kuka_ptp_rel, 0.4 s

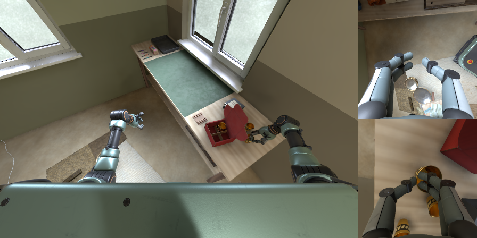R joints 14 38 56 51 -82 -69, 442 -509 84, 0 24 -97, 70 70 17, 1, tips 0 -8 144, 12 9 146, -12 10 146. L joints 9 10 84 20 -72 25, 558 267 114, 36 -14 -92, -84 -48 -25, 17, tips 0 18 146, 12 -17 147, -12 -17 147. Torso joints 858. Base. Head 0 57. Camera 131 -9 848, 53 1 -85, 0 -100 -1

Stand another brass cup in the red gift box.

R: PTP_REL {A1 -1.16, A2 1.15, A3 3.27, A4 1.12, A5 -1.44, A6 1.91}
R: GRIP(0.0)
L: GRIP(17.7)
